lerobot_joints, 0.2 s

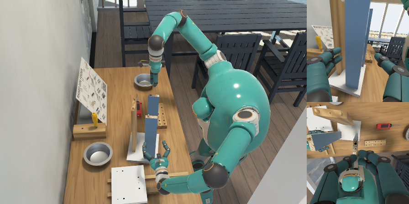R joints 140 54 -99 95 -48 88 -24, 401 -77 438, -1 0 -100, -5 -100 0, 2, tips 0 -11 145, 12 9 147, -12 7 146. L joints 86 70 -121 97 41 65 120, 421 141 208, 6 -100 2, -100 -6 4, 80, tips 0 49 145, 12 -48 147, -12 -47 146. Torso joints 478. Base. Camera 576 954 1283, -12 -72 -68, -99 13 4
{"right_j1.pos": 140.3, "right_j2.pos": 54.0, "right_j3.pos": -99.1, "right_j4.pos": 94.8, "right_j5.pos": -47.5, "right_j6.pos": 88.1, "right_j7.pos": -24.1, "right_grip.pos": 1, "right_thumb_x.pos": 0.0, "right_thumb_y.pos": -10.5, "right_thumb_z.pos": 145.0, "right_index_x.pos": 11.5, "right_index_y.pos": 9.3, "right_index_z.pos": 146.7, "right_middle_x.pos": -11.5, "right_middle_y.pos": 7.2, "right_middle_z.pos": 145.7, "left_j1.pos": 86.3, "left_j2.pos": 70.1, "left_j3.pos": -120.8, "left_j4.pos": 96.7, "left_j5.pos": 40.6, "left_j6.pos": 64.6, "left_j7.pos": 120.4, "left_grip.pos": 63, "left_thumb_x.pos": 0.0, "left_thumb_y.pos": 49.3, "left_thumb_z.pos": 145.2, "left_index_x.pos": 11.5, "left_index_y.pos": -47.6, "left_index_z.pos": 146.8, "left_middle_x.pos": -11.5, "left_middle_y.pos": -47.3, "left_middle_z.pos": 146.3, "t1.pos": 478.1, "forward.pos": 0.0, "left.pos": 0.0, "turn_left.pos": 0.0}

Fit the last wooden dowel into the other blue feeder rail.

{"right_j1.pos": 139.0, "right_j2.pos": 50.6, "right_j3.pos": -99.1, "right_j4.pos": 92.3, "right_j5.pos": -48.5, "right_j6.pos": 86.8, "right_j7.pos": -23.2, "right_grip.pos": 1, "right_thumb_x.pos": 0.0, "right_thumb_y.pos": -10.1, "right_thumb_z.pos": 144.6, "right_index_x.pos": 11.5, "right_index_y.pos": 8.6, "right_index_z.pos": 146.1, "right_middle_x.pos": -11.5, "right_middle_y.pos": 7.3, "right_middle_z.pos": 145.7, "left_j1.pos": 86.4, "left_j2.pos": 70.2, "left_j3.pos": -120.8, "left_j4.pos": 96.8, "left_j5.pos": 40.6, "left_j6.pos": 64.5, "left_j7.pos": 120.3, "left_grip.pos": 64, "left_thumb_x.pos": 0.0, "left_thumb_y.pos": 49.7, "left_thumb_z.pos": 145.1, "left_index_x.pos": 11.5, "left_index_y.pos": -48.3, "left_index_z.pos": 146.7, "left_middle_x.pos": -11.5, "left_middle_y.pos": -47.7, "left_middle_z.pos": 146.3, "t1.pos": 478.1, "forward.pos": 0.0, "left.pos": 0.0, "turn_left.pos": 0.0}
